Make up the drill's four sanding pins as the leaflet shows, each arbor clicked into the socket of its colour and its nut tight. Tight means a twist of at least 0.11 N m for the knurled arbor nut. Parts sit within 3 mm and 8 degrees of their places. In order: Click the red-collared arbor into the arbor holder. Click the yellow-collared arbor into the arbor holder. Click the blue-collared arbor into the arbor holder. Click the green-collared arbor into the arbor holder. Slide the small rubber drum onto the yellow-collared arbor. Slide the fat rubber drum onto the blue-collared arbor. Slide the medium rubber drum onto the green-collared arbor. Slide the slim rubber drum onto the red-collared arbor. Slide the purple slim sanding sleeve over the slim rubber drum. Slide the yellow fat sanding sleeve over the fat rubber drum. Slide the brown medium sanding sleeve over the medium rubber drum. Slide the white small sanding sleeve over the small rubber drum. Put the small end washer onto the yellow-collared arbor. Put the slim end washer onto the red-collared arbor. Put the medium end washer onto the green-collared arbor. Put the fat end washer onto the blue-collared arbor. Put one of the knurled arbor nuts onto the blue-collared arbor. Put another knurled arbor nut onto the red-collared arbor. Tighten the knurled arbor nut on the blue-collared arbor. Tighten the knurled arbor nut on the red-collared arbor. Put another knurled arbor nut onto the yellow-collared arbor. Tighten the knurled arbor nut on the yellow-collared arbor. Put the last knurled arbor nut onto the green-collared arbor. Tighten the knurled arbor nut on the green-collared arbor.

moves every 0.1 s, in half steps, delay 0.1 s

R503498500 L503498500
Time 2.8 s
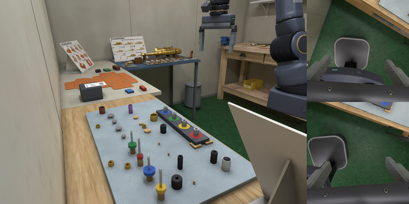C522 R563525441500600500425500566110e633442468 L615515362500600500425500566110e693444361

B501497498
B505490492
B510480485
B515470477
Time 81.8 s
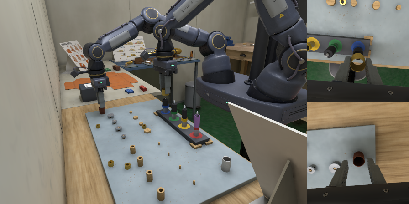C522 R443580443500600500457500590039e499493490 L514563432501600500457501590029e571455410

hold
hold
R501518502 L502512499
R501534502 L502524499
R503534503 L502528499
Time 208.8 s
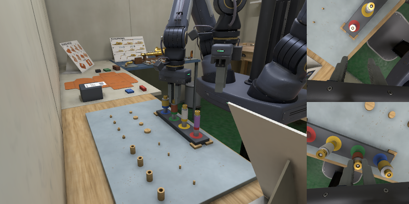C522 R521568416500600500428500570015e541453467 L551545382500600500546500589039e618445375

R503498500499604498500
R503498500499606498500
R503498500500606500500
R501498502500604500500
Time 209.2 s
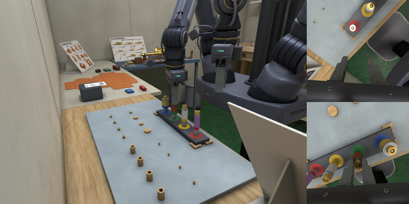C522 R521568416500600500499500600015e548452463 L551545382500600500546500589039e618445375

R501498502500604500500
R501498502500604500500
R501498502500606500500
R501498502500596500500
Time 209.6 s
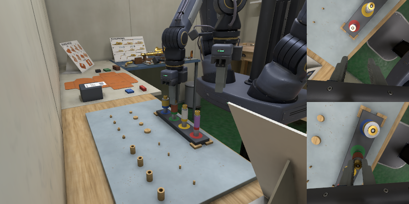C522 R521568416500600500569500572015e556452457 L551545382500600500546500589039e618445375

R501498502500582500500
R501498502500572500500
R501498502500570500500
R503498503500552500500
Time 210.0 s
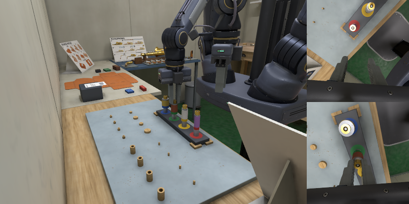C522 R521568416500600500599500517014e562454453 L551545382500600500546500589039e618445375

R503498503500526500500
hold
hold
R503498503500528500500
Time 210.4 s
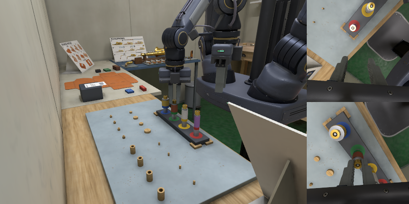C522 R521568416500600499600500494014e565454451 L551545382500600500546500589039e618445375

R503498503500554500500
R503498503500562500500
R503498503500558500500
R503498503500538500500
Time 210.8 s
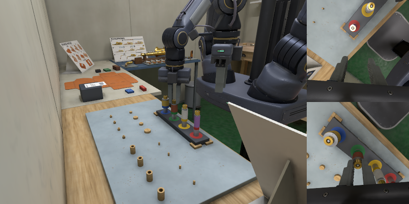C522 R521568416500600499593500464015e569455448 L551545382500600500546500589039e618445375

hold
R503498500
hold
R503498500500500500525
hold
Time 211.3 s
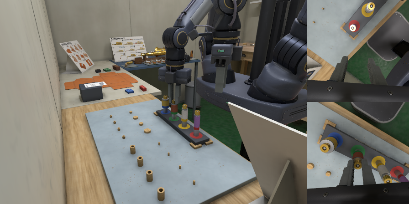C522 R521568416500600500586500449015e571456447 L551545382500600500546500589039e618445375

hold
hold
hold
hold
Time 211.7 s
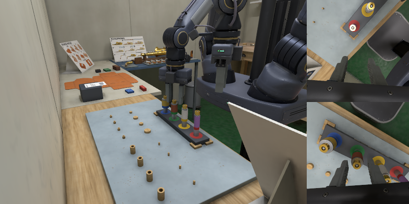C522 R521568416500600500586500449040e571456447 L551545382500600500546500589039e618445375

R500496503500494500500
R498478507500464500500
R494454511500432500500
R484432524500416500500
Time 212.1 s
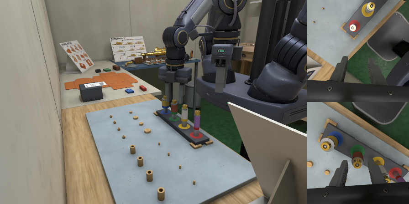C522 R521566416500600500591500458040e570455448 L551545382500600500546500589039e618445375

R474422541500414500500
R463420555500414500500
R457428564500414500500
R454444566502414499500
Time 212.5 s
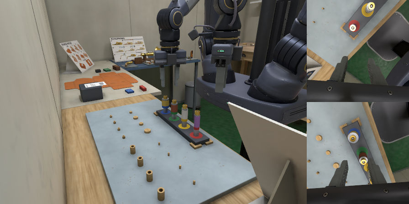C522 R516551424500600499598500519040e565447465 L551545382500600500546500589039e618445375

R457464564502414499500
R470490547500414500500
R479508531501418502500
R492512515501448502500
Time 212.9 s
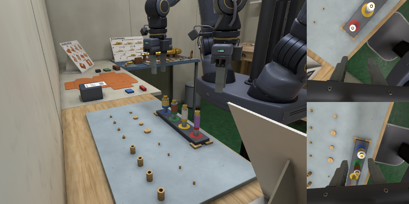C522 R507543436500600499567500574040e557443480 L551545382500600500546500589039e618445375

hold
hold
hold
hold
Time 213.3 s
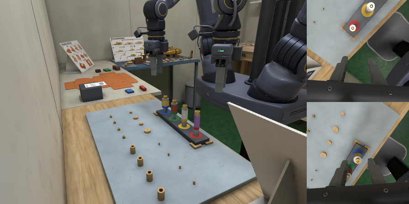C522 R505545438500600500549500587040e555444482 L551545382500600500546500589039e618445375

hold
hold
hold
hold
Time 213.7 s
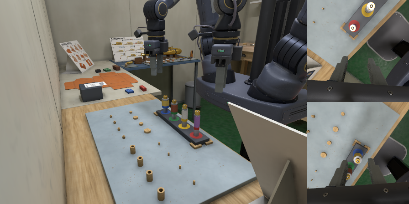C522 R505545438500600500549500587040e555444482 L551545382500600500546500589039e618445375

hold
hold
hold
hold
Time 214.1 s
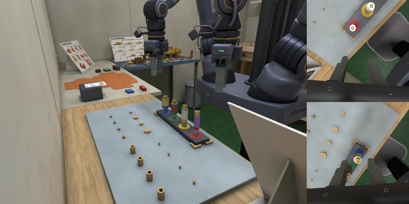C522 R505545438500600500549500587040e555444482 L551545382500600500546500589039e618445375

done
